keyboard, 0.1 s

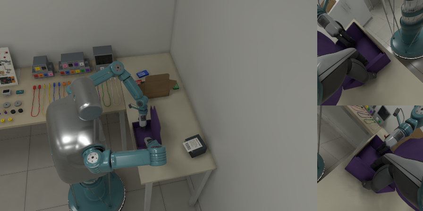R 20 1562 885, 1 100 1, -22 0 98, 29, tips 16 26 123, 21 68 125, 4 71 124. L -31 1565 1072, -6 96 26, -22 -27 94, 4, tips 13 -34 125, 17 -53 124, 4 -54 125. Base. Camera 2387, 5 78 63, 100 -6 0

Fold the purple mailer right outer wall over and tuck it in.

R> a1 f1 s1 k1 x17 middle 0 -1 0 L> x4
